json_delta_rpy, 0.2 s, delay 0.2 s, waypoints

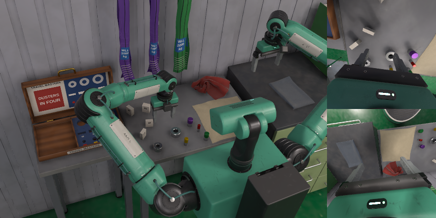R 442 -364 319, 0 0 -100, -1 100 0, 110. L 521 64 91, -1 1 -100, -6 -100 -1, 72. Base. Camera -528 555 1282, 65 -30 -70, -40 -92 3

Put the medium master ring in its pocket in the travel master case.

{"right": {"position": {"x": 0.2, "y": 0.5, "z": 0.3}, "rotation": {"roll": 0.2, "pitch": -0.1, "yaw": -0.5}}, "left": {"position": {"x": -37.1, "y": -43.9, "z": -33.4}, "rotation": {"roll": -0.3, "pitch": 0.1, "yaw": -0.1}}}
